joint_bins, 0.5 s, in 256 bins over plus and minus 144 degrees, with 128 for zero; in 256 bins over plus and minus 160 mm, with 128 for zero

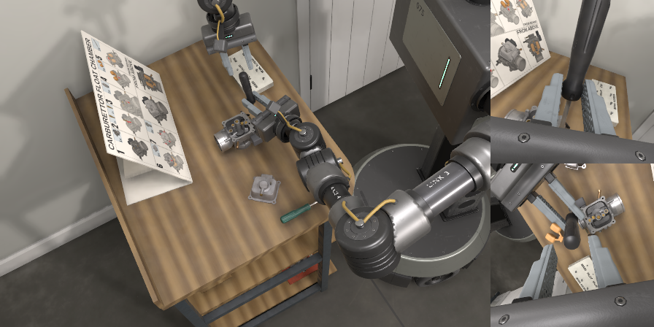R joints 136 12 -130 90 -51 52 -94, 539 -116 1102, -8 16 -98, 99 -8 -9, 36. L joints 87 23 -114 114 17 -25 -99, 529 -97 992, 41 -90 -17, -91 -42 1, 22. Torso joints 672. Base. Camera 623 654 1989, -3 -50 -86, -96 26 -12

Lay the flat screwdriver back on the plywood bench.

128 132 130 130 122 126 150 38 135 127 127 132 112 124 159 1 127 128 128 128
